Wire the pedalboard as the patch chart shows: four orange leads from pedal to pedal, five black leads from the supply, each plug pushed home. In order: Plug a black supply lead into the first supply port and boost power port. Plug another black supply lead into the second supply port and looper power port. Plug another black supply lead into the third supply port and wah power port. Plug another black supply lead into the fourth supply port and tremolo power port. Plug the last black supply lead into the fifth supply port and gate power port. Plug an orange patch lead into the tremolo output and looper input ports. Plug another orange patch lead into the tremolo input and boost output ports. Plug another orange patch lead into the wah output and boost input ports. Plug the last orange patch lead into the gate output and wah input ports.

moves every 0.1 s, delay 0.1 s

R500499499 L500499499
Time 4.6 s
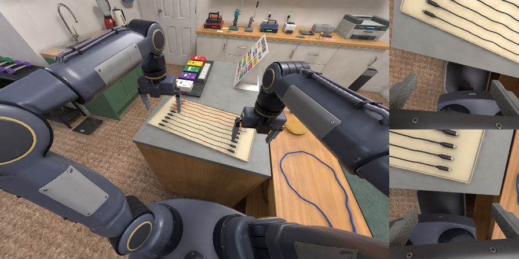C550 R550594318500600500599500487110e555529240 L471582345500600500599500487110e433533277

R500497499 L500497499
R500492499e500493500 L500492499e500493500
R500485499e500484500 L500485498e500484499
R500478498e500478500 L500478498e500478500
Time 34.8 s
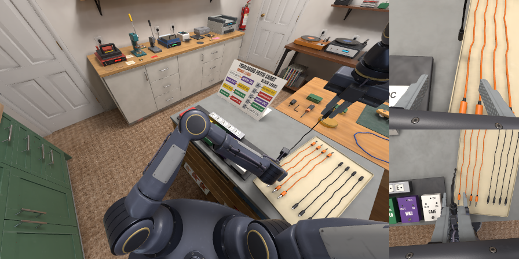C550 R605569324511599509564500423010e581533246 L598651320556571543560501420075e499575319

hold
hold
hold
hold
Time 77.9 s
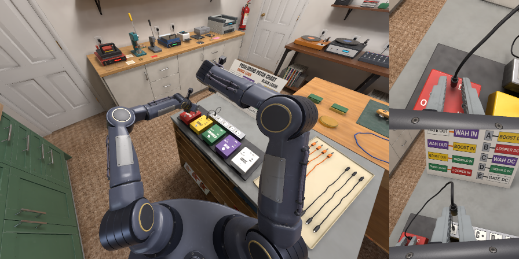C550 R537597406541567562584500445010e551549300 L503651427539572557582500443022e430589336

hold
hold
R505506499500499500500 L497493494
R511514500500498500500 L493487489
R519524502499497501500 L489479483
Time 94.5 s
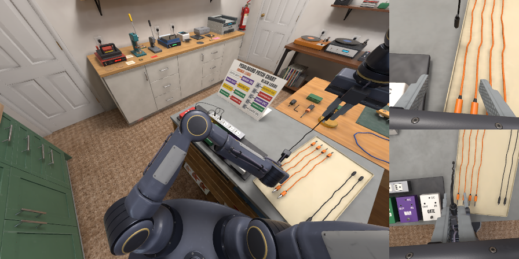C550 R605570322511599509564500423010e581534244 L599651318556571543560500420075e500575318

hold
R498499499500500500500
L497499499
hold
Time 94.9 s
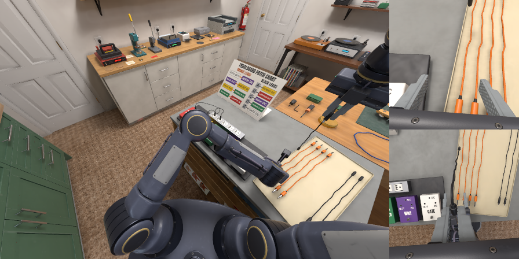C550 R605570323511599509564500423010e581534244 L599651318556571543560500420075e500574318

hold
R498499498
hold
hold
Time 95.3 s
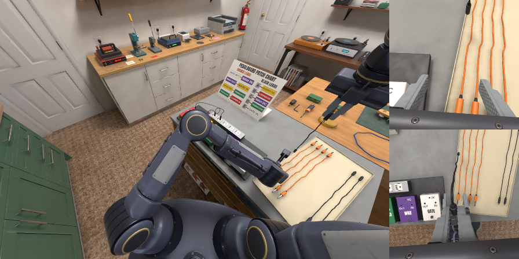C550 R605570322511599509564500423010e581534244 L598651318556571543560500420075e499574318

hold
hold
hold
hold
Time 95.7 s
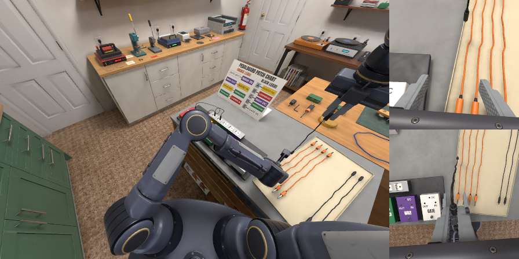C550 R605570322511599509564500423010e581534244 L598651318556571543560500420075e499574318

hold
hold
hold
hold
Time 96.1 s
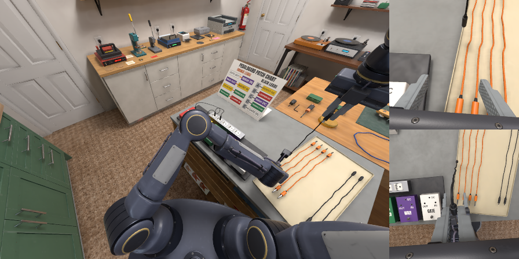C550 R605570322511599509564500423010e581534244 L598651318556571543560500420075e499574318

hold
hold
hold
hold
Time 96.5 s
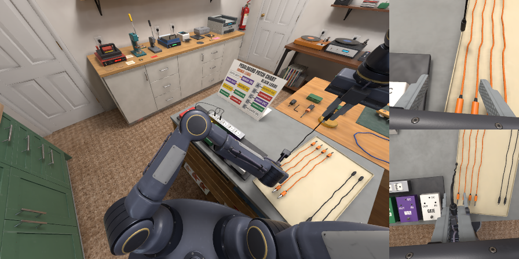C550 R605570322511599509564500423010e581534244 L598651318556571543560500420075e499574318

hold
hold
hold
hold
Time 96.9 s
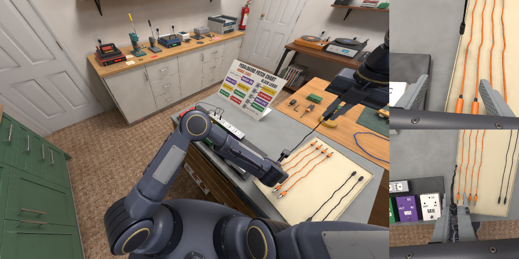C550 R605570322511599509564500423010e581534244 L598651318556571543560500420075e499574318

hold
hold
hold
hold
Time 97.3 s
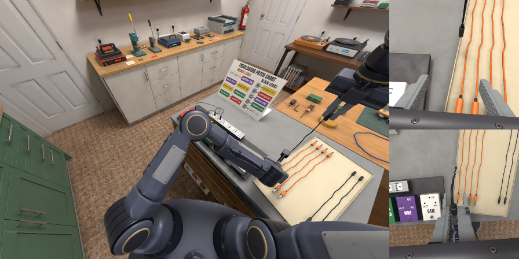C550 R605570322511599509564500423010e581534244 L598651318556571543560500420075e499574318

hold
hold
hold
hold
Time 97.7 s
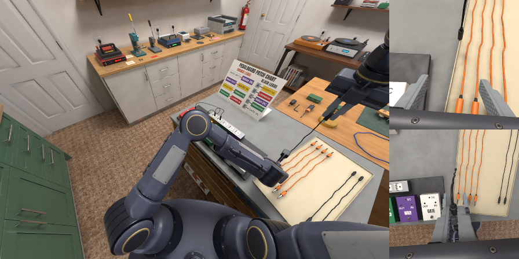C550 R605570322511599509564500423010e581534244 L598651318556571543560500420075e499574318

hold
hold
hold
hold
